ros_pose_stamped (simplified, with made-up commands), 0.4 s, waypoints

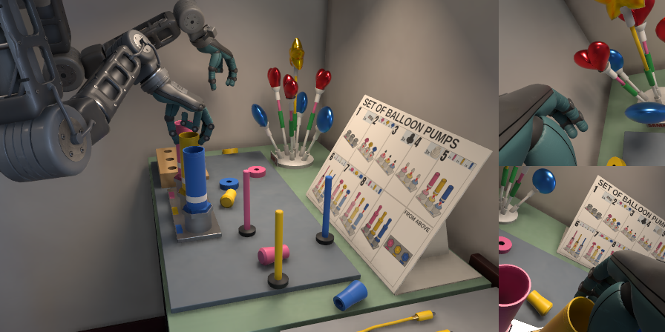R 328 28 964, 1 3 -100, 98 -20 1, 39, tips 15 19 124, 23 72 125, 6 73 125, -10 43 56. L 477 351 1014, 0 -1 -100, -81 -58 1, 56, tips 15 -11 125, 23 -82 126, 6 -83 125, -10 -40 66. Base. Camera 209 -912 1285, 25 89 -38, 96 -27 -1
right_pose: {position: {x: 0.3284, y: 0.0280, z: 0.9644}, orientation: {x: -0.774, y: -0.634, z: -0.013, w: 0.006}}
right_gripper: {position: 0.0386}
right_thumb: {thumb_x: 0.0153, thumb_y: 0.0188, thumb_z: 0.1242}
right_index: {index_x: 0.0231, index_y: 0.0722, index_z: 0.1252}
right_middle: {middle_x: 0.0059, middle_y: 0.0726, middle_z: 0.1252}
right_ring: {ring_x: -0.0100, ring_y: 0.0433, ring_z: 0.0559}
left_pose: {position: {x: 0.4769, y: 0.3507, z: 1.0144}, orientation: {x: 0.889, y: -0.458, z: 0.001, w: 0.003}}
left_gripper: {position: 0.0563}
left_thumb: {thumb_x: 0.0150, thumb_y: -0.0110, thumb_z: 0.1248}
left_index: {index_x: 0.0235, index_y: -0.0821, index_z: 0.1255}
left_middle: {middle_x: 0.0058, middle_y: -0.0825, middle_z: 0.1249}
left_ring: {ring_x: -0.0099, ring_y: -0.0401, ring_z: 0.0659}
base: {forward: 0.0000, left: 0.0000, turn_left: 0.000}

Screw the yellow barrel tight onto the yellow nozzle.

right_pose: {position: {x: 0.3282, y: 0.0282, z: 0.9644}, orientation: {x: -0.747, y: -0.665, z: -0.014, w: 0.007}}
right_gripper: {position: 0.0437}
right_thumb: {thumb_x: 0.0153, thumb_y: 0.0154, thumb_z: 0.1242}
right_index: {index_x: 0.0235, index_y: 0.0756, index_z: 0.1253}
right_middle: {middle_x: 0.0059, middle_y: 0.0760, middle_z: 0.1252}
right_ring: {ring_x: -0.0100, ring_y: 0.0430, ring_z: 0.0559}
left_pose: {position: {x: 0.4771, y: 0.3506, z: 1.0145}, orientation: {x: 0.889, y: -0.458, z: 0.001, w: 0.003}}
left_gripper: {position: 0.0568}
left_thumb: {thumb_x: 0.0149, thumb_y: -0.0111, thumb_z: 0.1248}
left_index: {index_x: 0.0235, index_y: -0.0820, index_z: 0.1255}
left_middle: {middle_x: 0.0058, middle_y: -0.0830, middle_z: 0.1248}
left_ring: {ring_x: -0.0099, ring_y: -0.0401, ring_z: 0.0654}
base: {forward: 0.0000, left: -0.0001, turn_left: 0.000}
